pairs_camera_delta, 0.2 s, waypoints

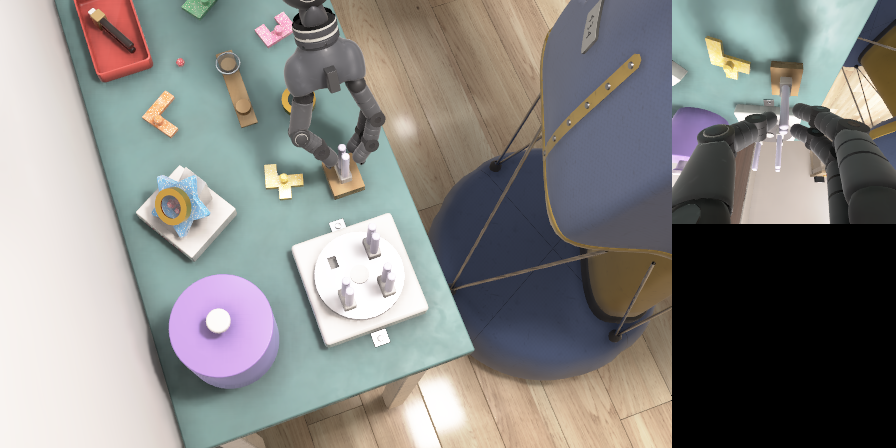R 9 -108 1198, 19 77 61, 94 -32 11, 18, tips 0 -20 177, 15 20 178, -15 20 178. Camera 1202, 0 -31 -95

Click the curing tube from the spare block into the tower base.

position x=+0 y=+1 z=+2 rotation rx=+0.6 ry=-0.3 rz=-0.2 grip=-18 thumb thumb_x=+0 thumb_y=+8 thumb_z=+0 index index_x=+0 index_y=-8 index_z=+0 middle middle_x=+0 middle_y=-8 middle_z=+0
